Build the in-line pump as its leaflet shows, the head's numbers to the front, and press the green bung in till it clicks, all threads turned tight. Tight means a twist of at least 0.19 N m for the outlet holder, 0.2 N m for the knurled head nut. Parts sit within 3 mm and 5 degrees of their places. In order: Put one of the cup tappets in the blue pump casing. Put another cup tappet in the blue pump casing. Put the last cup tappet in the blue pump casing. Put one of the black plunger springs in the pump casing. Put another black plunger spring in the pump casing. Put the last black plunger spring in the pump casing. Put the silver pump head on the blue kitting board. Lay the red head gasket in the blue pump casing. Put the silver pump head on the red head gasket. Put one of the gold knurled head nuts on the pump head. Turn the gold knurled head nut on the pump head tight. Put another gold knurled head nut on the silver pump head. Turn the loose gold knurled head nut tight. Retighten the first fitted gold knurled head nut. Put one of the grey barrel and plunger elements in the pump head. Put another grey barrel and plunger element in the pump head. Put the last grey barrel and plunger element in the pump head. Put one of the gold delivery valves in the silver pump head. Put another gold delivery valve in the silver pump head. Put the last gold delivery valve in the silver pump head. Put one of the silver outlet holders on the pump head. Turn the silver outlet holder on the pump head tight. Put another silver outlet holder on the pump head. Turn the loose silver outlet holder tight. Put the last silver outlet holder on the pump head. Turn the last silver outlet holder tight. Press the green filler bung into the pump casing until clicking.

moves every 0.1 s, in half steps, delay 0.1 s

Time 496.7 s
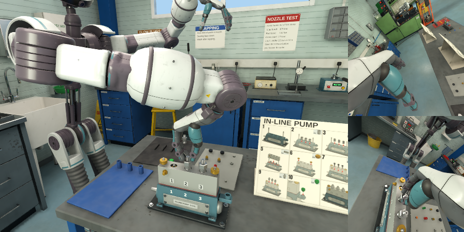C519 R508584402500600500427500568009t521543653i533573655m509571653e423506374 L553478548499600500401499511119t521514652i530370654m506370654e491486640

R499512497500602500500m500502502e419504452
R498512495501604498500t500502500m500503503e404502447
R498512495501606498500m500504503e396500448
R497512496501604498500e394494453
R497512496501598498500m500505504e403488462
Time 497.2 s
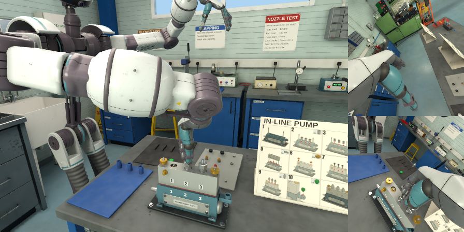C519 R508584402500600499501501600008t521543654i533573655m509570653e405505363 L553479548499600501401499511119t521514652i530370654m506370654e491487640

R497512496501592498500t501502499e414482470
R497512496503580499500t501503499m500506504e432478479
R496514498504568497500e451474486
R498514499501560498500m500506504
R498514499500556500500m501507505
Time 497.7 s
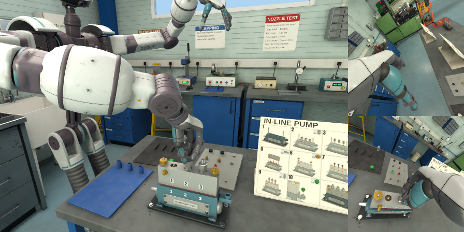C519 R507584402500600500575500566008t521543653i533573655m508570653e384496356 L553478548499600500401499511119t521514652i530370654m506370654e491486640

R498514499502554501500
R498514499502552501500m501508505
R498516499502550501500e488508496
R496516498499550502500m501509505e487528495
R496516498499554502500
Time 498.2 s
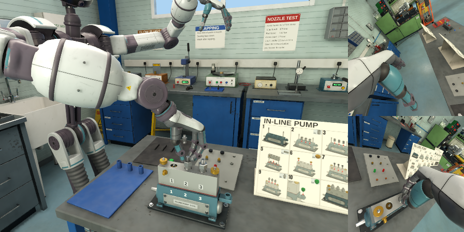C519 R507584402501600500597499523008t521543653i533573655m509570654e380495355 L553479548499600501401499511119t521514652i530370654m506370654e491487640

R498516499502558501500t500503499m501509505
R498518499502562501500
R500518500501566503500
R500518500501578503500e546516510
R500518500501588503500e565512517
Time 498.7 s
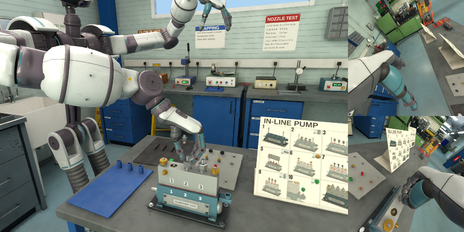C519 R507584402501600500596499474008t521544653i533573655m509572655e382498355 L553478548499600501401499511119t521514652i530370654m506370654e491486640

R500518500499596502500e582516523
R500518500499602502500m500508504e596520532
R498518499501606503500t501501500e601522540
R499518497501606503500e598526545
R497520496500606504500m499505503e593532547
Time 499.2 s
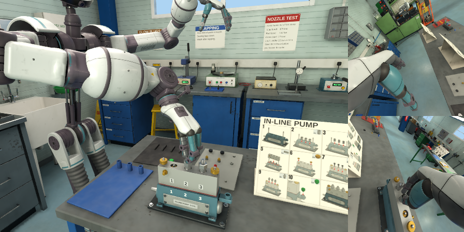C519 R508584402502600500531500405009t521544653i533573655m510575656e408503365 L553478548499600501401499511119t521514652i530370654m506370654e491486640

R494518499502598505500m499504503e583522544
R493508501502562505500m499503503e553498529
R496492498500524504500m500498500e524480514
R497486496m500494496
Rt500501500
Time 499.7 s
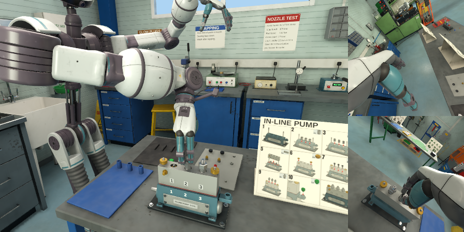C519 R507584402500600500475500403011t522544653i534573655m509578658e419503371 L554479548499600501401499511119t521514652i530370654m506370654e491486640

Rm500497498
R502504501500500500500
R503504499500492500500t499499500i500501500m500501500
R501506498500456500500t499495500i500505500m500505500
R499504497500416500500t500490500i500508500m500508500e439476465
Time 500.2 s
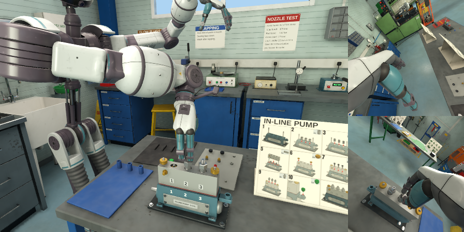C519 R508583402500600500481500402010t521543653i533573655m509574655e417502369 L554478548499600501401499511119t521514652i530370654m506370654e491486640

R497504496500396500500t500489500i500510500m500510500
R498502499501392498500t500491500i500508500m500508500e404478454
R498502499501390498500
R500502500501392498500t500498500e395488463
R501502498504400497500
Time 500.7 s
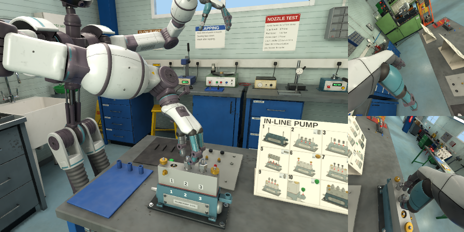C519 R507584402499600499562500422034t521531653i533585655m509585655e399497360 L553478548500600500401499511119t521514652i530370654m506370654e491486640

R500500500504408497500e423490479
R496504500503420499500
R500500500504432497500e468476493
R502502501504440500500
R502504501504444502500
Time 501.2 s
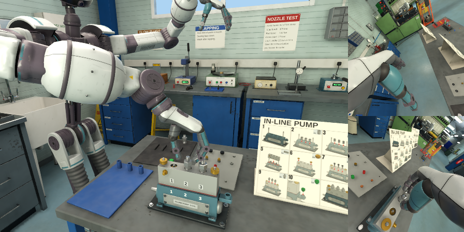C519 R507584402500600499600500496034t521530653i533585655m509584654e382491356 L553478548500600501401500511119t521514652i530370654m506370654e491486640

R503504499504446502500
R502502496503450499500e504494500
R502498496503452499500
R498498499502452501500e501540498
R500498500502448501500e503564499
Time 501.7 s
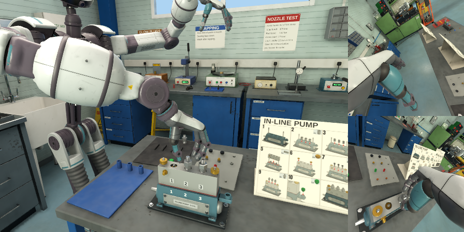C519 R508584402500600499592500539035t521530653i533585655m509585654e383490356 L554479548499600501401499511119t521514652i530370654m506370654e491487640

R499504497502442501500e510576503
R500504500502436501500e522582509
R500502500501430503500e535582515
R500502500501416503500e562576524
R500506500500402504500
